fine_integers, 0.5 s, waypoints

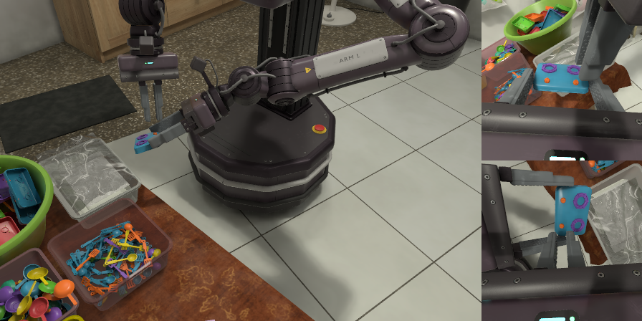R 502 105 168, 25 27 -93, 86 -50 9, 12. L 523 135 143, 82 -44 -36, -56 -74 -37, 77. Camera 873 673 647, -55 -48 -68, -67 74 2
50168,10458,16766,-25727,-15117,-5507,1223,52307,13510,14310,23045,-11046,17436,7693

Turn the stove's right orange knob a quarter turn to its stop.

47135,6592,18987,-25750,-15071,-5491,1223,52814,22508,14119,23076,-9445,17755,6728
